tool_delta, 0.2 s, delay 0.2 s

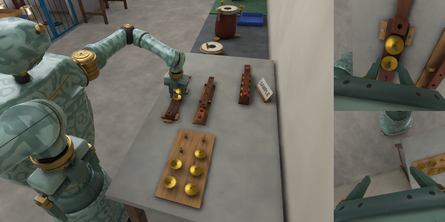R -224 440 235, 0 100 0, 38 0 93, 110. L 3 684 854, 0 100 1, 95 1 -32, 45. Base. Camera 713, -5 68 74, 100 7 0

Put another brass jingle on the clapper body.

R500500500 L500500489500500500510 B500500500
